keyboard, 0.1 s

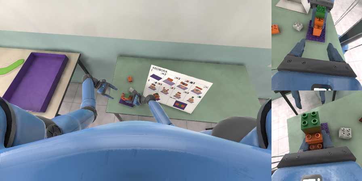R -66 858 315, -76 60 25, 31 0 95, 36. L -181 823 349, 76 60 -25, -31 0 -95, 76. Base. Camera 892, 0 91 42, 100 0 0

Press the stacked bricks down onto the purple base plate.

R> d1 r3 x36
